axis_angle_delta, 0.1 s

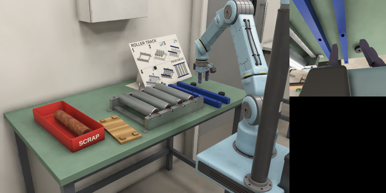R 520 -209 83, -1 -1 -100, 3 -100 1, 50. Base. Camera -399 951 589, 71 -59 -38, -64 -77 -1

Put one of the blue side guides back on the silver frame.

position: 0.0 -0.1 -1.6; rotation: -0.13 -0.17 -0.98 1.1
base: 0.0 0.0 0.0
